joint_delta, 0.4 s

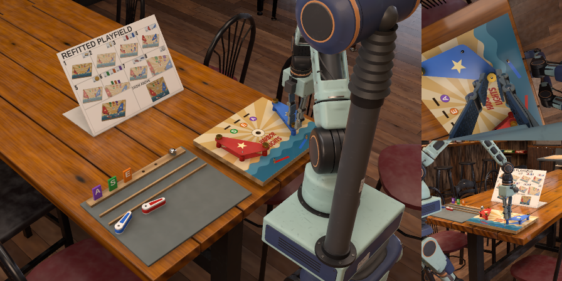R joints 40 41 -7 101 7 39 -133, 386 -358 87, 0 0 -100, -99 13 0, 19. Torso joints 365. Base. Camera -446 907 1154, 55 -57 -61, -72 -69 0

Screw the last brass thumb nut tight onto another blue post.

R428510405500600510844494 B500500500
